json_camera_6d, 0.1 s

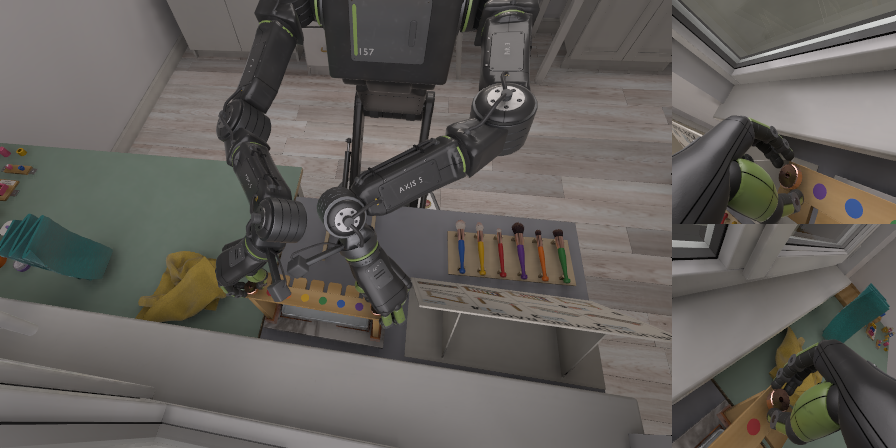R -168 123 699, 8 49 87, -98 20 -2, 19, tips 15 29 124, 24 63 126, 6 65 125, -10 43 56, -22 42 51. L 77 154 659, 9 49 87, -61 -66 43, 33, tips 15 -23 125, 24 -71 126, 6 -71 126, -10 -40 66, -22 -38 59. Base. Camera 871, -8 -49 -87
{"right": {"position": [-0.168, 0.123, 0.699], "rotation": [0.185, 0.850, -0.493, -0.980, 0.199, -0.023], "gripper": 0.019, "thumb": [0.015, 0.029, 0.124], "index": [0.024, 0.063, 0.126], "middle": [0.006, 0.065, 0.125], "ring": [-0.010, 0.043, 0.056], "little": [-0.022, 0.042, 0.051]}, "left": {"position": [0.077, 0.154, 0.659], "rotation": [-0.786, 0.569, -0.239, -0.611, -0.663, 0.433], "gripper": 0.033, "thumb": [0.015, -0.023, 0.125], "index": [0.024, -0.071, 0.126], "middle": [0.006, -0.071, 0.126], "ring": [-0.010, -0.040, 0.066], "little": [-0.022, -0.038, 0.059]}, "base": [0.000, 0.000, 0.000]}

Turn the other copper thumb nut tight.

{"right": {"position": [-0.168, 0.123, 0.698], "rotation": [0.184, 0.851, -0.492, -0.980, 0.199, -0.023], "gripper": 0.006, "thumb": [0.015, 0.031, 0.124], "index": [0.024, 0.062, 0.125], "middle": [0.006, 0.065, 0.125], "ring": [-0.010, 0.043, 0.056], "little": [-0.021, 0.042, 0.051]}, "left": {"position": [0.077, 0.154, 0.659], "rotation": [-0.786, 0.569, -0.239, -0.611, -0.663, 0.432], "gripper": 0.022, "thumb": [0.015, -0.029, 0.125], "index": [0.024, -0.065, 0.126], "middle": [0.006, -0.065, 0.126], "ring": [-0.010, -0.041, 0.065], "little": [-0.021, -0.039, 0.059]}, "base": [0.000, 0.000, 0.000]}
